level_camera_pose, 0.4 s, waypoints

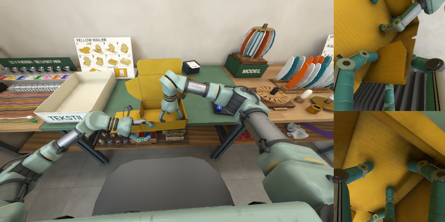R 16 494 400, 0 100 1, 11 1 -99, 67, tips 0 -42 146, 39 24 145, -32 19 145. L -89 478 308, 90 43 8, 42 -91 4, 51, tips 0 33 147, 30 -16 147, -29 -16 147. Base. Camera 1330, 0 74 68, 100 0 0
R504623350500600501511501401067t500500500i500500500m500500500 L478619327590543508542409504051t500500500i500500500m500500500 B500500500

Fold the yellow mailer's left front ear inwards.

R504628350500600500512500401069t500499501i497497502m495502502 L478620327590543508543410503051t500502500i499498500m498499500
